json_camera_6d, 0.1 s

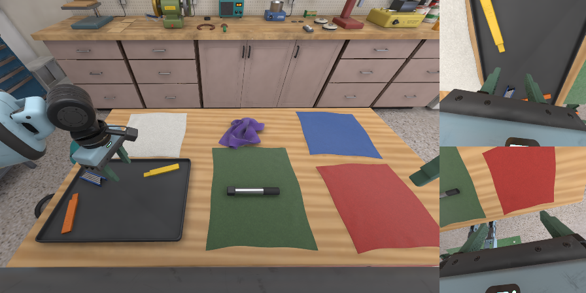R 410 55 295, 1 66 75, 100 -1 0, 110. L -284 63 483, 1 66 75, -18 74 -65, 51. Base. Head 0 49. Camera 1356, 0 -66 -75
{"right": {"position": [0.410, 0.055, 0.295], "rotation": [-0.002, -0.752, 0.659, 1.000, -0.005, -0.003], "gripper": 0.110}, "left": {"position": [-0.284, 0.063, 0.483], "rotation": [0.983, 0.132, -0.124, -0.181, 0.738, -0.650], "gripper": 0.051}, "base": [0.000, 0.000, 0.000], "head": [-0.001, 0.849]}

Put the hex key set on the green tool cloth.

{"right": {"position": [0.410, 0.055, 0.295], "rotation": [-0.002, -0.752, 0.659, 1.000, -0.006, -0.004], "gripper": 0.110}, "left": {"position": [-0.329, 0.062, 0.487], "rotation": [0.969, 0.186, -0.165, -0.249, 0.727, -0.641], "gripper": 0.051}, "base": [0.000, 0.000, 0.000], "head": [-0.001, 0.849]}
